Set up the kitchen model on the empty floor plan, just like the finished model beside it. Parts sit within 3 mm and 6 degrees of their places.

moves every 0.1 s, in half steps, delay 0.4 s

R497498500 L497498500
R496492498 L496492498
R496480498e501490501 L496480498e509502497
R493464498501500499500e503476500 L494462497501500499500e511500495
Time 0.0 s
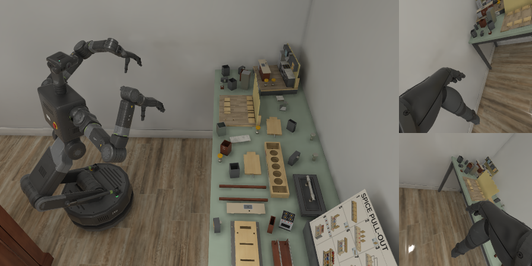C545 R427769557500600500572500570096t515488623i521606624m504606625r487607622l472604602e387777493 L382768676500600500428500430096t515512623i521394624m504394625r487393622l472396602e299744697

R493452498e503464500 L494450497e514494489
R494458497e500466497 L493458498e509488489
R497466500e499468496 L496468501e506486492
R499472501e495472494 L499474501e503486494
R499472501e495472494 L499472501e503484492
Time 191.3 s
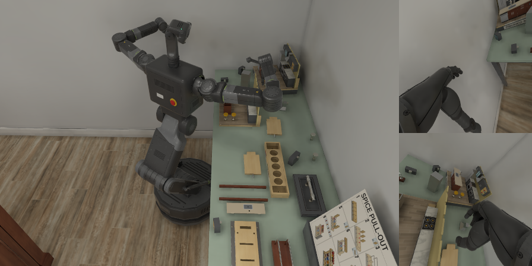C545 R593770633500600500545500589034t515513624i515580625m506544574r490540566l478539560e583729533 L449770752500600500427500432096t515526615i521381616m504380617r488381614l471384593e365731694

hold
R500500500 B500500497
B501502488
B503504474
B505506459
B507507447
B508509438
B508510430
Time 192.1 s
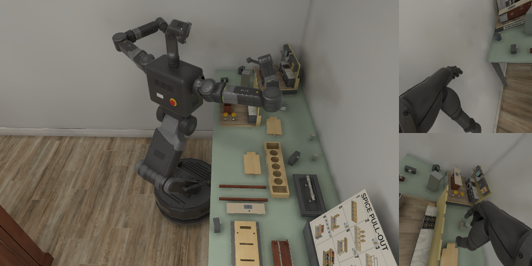C545 R594770631500600500546500589034t515513624i515580625m506544574r490540566l478539560e582729531 L451770752500600500426500433096t515526615i521381616m504380617r488381614l471384593e367731696

B509510425
B510510422
B510510422
B509510426
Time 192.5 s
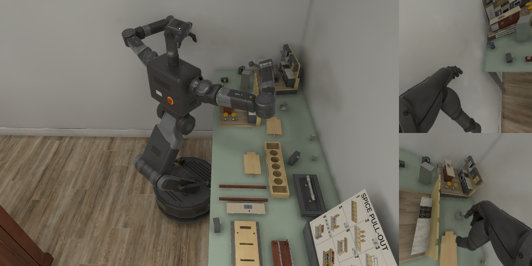C545 R597770616500600500558500581034t515513624i515580625m506544574r490540566l478539560e571729519 L473770756500600500417500444096t515526615i521381616m504380617r488381614l471384593e381731712

B508510431
B507508441
B506507451
B504505464
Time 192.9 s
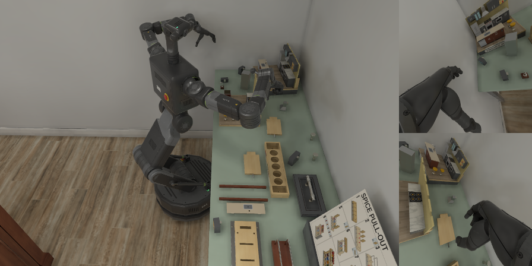C545 R597770594500600500573500568034t515513624i515580625m506544574r490540566l478539560e550729502 L503770755500600500408500461096t515526615i521381616m504380617r488381614l471384593e408731733

B502503477
hold
hold
hold
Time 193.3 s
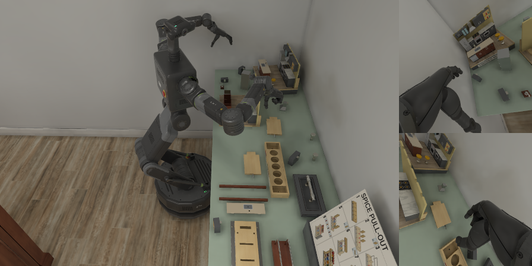C545 R594770574500600500585500553034t515513624i515580625m506544574r490540566l478539560e531729492 L532770750500600500402500479096t515526615i521381616m504380617r488381614l471384593e433731744

hold
hold
hold
Lt500498501i499503502m500509502r500502501
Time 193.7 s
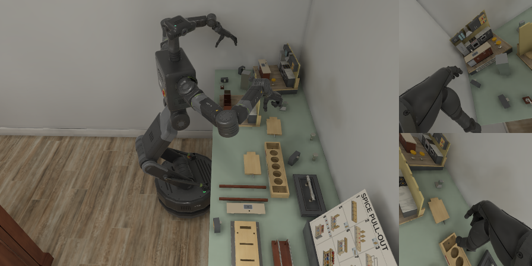C545 R592770567500600500588500548034t515513624i515580625m506544574r490540566l478539560e527729490 L540770747500600500401500485096t515526615i521381616m504380617r488381614l471384593e438731746

Lt501495504i497507505m500537500r499523504l501510507
Lt500490507i495511507m501566478r500564490l504544513
Lt501489506i496511505m502560463r502572462l507571492
Lt501492504i498508503m506533461r503548453l506561463
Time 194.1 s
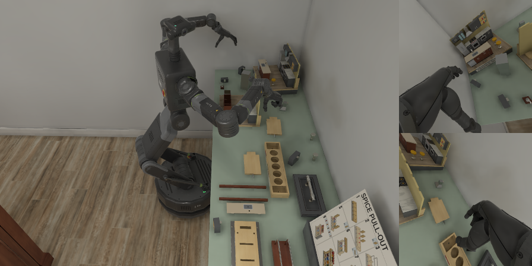C545 R592770567500600500588500548034t515513624i515580625m506544574r490540566l478539560e527729490 L540770747500600500401500485096t515526615i521381616m504380617r488381614l471384593e438731746

Lt500496501i499503501m503510480l505529456
Lt499498501m500502493r501502489l501505474
Lm500501496
Lr500500495l501500497
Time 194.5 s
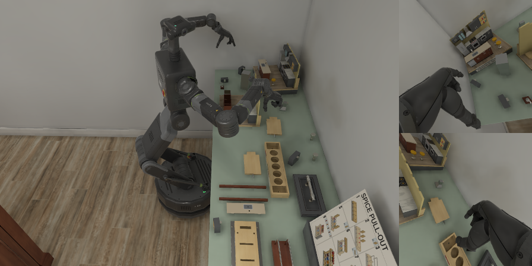C545 R592770567500600500588500548034t515513624i515580625m506544574r490540566l478539560e527729490 L540770747500600500401500485083t515516621i516391622m504446598r488445602l473432605e438731746

hold
Lr500500497l500500499
hold
L501498499t501498501i500506502
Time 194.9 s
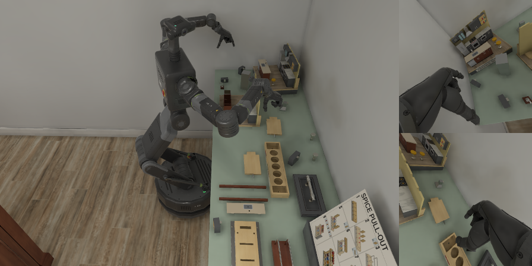C545 R592770567500600500588500548034t515513624i515580625m506544574r490540566l478539560e527729490 L540770747500600500401500485072t515512623i515394623m507456577r490460571l478461562e438731746

L515498486500506500500t501493501i500511502
L532500467497514500500t500488501
L557514444496526501500t500487501i500506500
L573532428494532500500i500504500
L584550417494538500500i500505500
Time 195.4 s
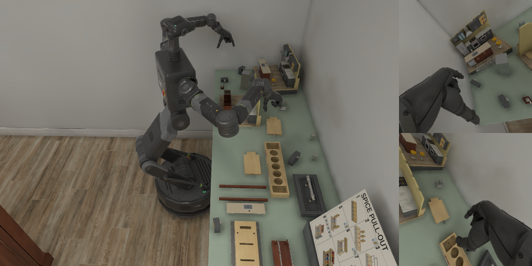C545 R592770567500600500588500548034t515513624i515580625m506544574r490540566l478539560e527729490 L540770747500600500401500485071t515512623i515396624m507456574r490460567l479461560e438731746

L586558416494538500500t500507499i500503500
L583562419494536500500t500500501i500508500m500500499r500500498l500500499e601502484
L577568421494534500500t500498499i500501500m499500500r500500499l501500500
L564568434494530500500t500500499i500499500
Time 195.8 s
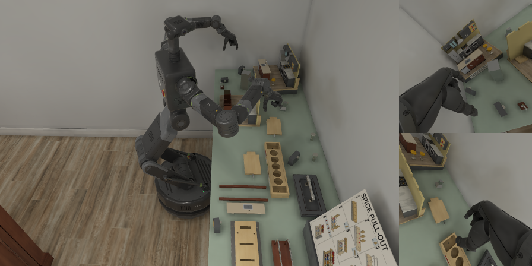C545 R592770567500600500588500548034t515513624i515580625m506544574r490540566l478539560e527729490 L549773737500600497400500500050t515497626i515407625m507456574r490460567l479461560e448729747

L552564445494524500500t500501499r500500501
L536550463497516500500t500501500i500501500
L523536475499512499500t500494500i500507500m501500498r500499499l500500499
L512520486t500498500i500499500m501500500r500499500l499500500
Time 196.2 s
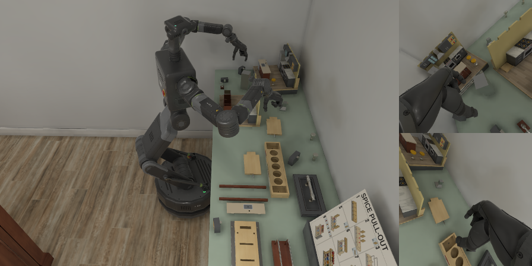C545 R592770567500600500588500548034t515513624i515580625m506544574r490540566l478539560e527729490 L566785721498600494403499525048t515498626i515413625m506456574r490460565l479461559e468730744

L504508493
L500500500500500500500m500500501r500500501l500500501
hold
hold
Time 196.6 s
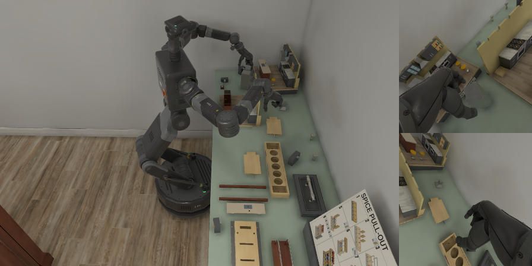C545 R592771567500600500588500548034t515513624i515580625m506544574r490540566l478539560e527729490 L575797712496600492407499538047t515497625i515413625m506456574r490460566l479461559e479736741

hold
hold
hold
L496498501
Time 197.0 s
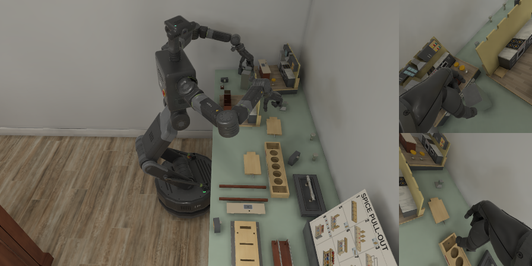C545 R592770567500600500588500548034t515513624i515580625m506544575r490540566l478539560e527729490 L575798711496600491408500539048t515496625i515410625m506456574r490460566l479461560e481737740

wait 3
L497512500
L499526499501502499500t500499500i500503500
L500536497t500493500i500508500
L500530497t500489500i500511500
L499518499t500490500i500505500
